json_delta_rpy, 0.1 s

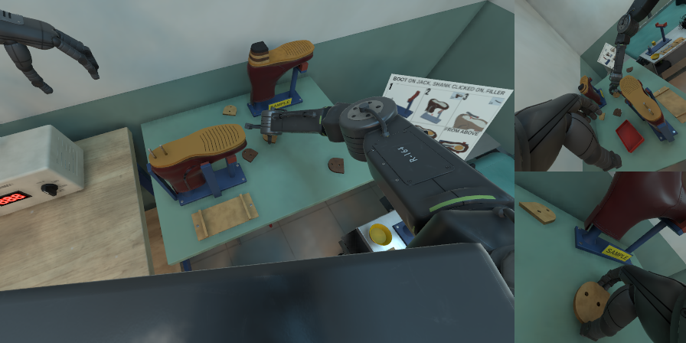R 641 -114 12, 1 0 -100, 93 -36 1, 62, tips 13 3 104, 20 78 105, 6 78 105, -8 34 54, -18 33 49. L 481 302 410, 0 0 -100, -45 89 0, 66, tips 13 0 105, 18 -79 105, 3 -79 105, -10 -79 102, -23 -79 90. Base. Head -5 61. Camera 120 -4 662, 48 -5 -87, -10 -100 0

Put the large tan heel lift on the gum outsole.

{"right": {"position": {"x": 0.0, "y": 0.2, "z": 4.6}, "grip": 0.59, "ring": {"ring_x": 0.0, "ring_y": 0.0, "ring_z": -1.3}, "little": {"little_x": -0.1, "little_y": 1.0, "little_z": -1.1}}, "left": {"grip": 0.83}}
